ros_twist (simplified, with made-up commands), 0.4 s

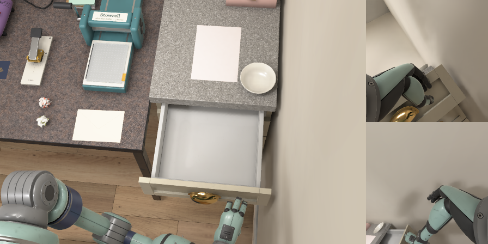R 447 -75 475, 6 86 -51, 100 -8 -1, 96, tips 15 -12 123, 21 106 124, 4 106 125, -13 107 122. L 545 333 58, 14 70 -70, -14 -68 -72, 19, tips 16 -30 125, 24 -63 126, 6 -64 126, -10 -40 66. Camera 501 -22 1455, -10 40 -91, 99 11 -6

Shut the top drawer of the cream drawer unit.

right_twist: {linear: {x: 0.000, y: 0.000, z: 0.000}, angular: {x: 0.00, y: 0.00, z: 0.00}}
right_gripper: {position: 0.096}
right_thumb: {thumb_x: 0.000, thumb_y: 0.000, thumb_z: 0.000}
right_index: {index_x: 0.000, index_y: 0.000, index_z: 0.000}
right_middle: {middle_x: 0.000, middle_y: 0.000, middle_z: 0.000}
right_ring: {ring_x: 0.000, ring_y: 0.000, ring_z: 0.000}
left_twist: {linear: {x: 0.000, y: 0.155, z: -0.027}, angular: {x: 0.03, y: 0.00, z: 0.00}}
left_gripper: {position: 0.019}
left_thumb: {thumb_x: 0.000, thumb_y: 0.000, thumb_z: 0.000}
left_index: {index_x: 0.000, index_y: 0.000, index_z: 0.000}
left_middle: {middle_x: 0.000, middle_y: 0.000, middle_z: 0.000}
left_ring: {ring_x: 0.000, ring_y: 0.000, ring_z: 0.000}
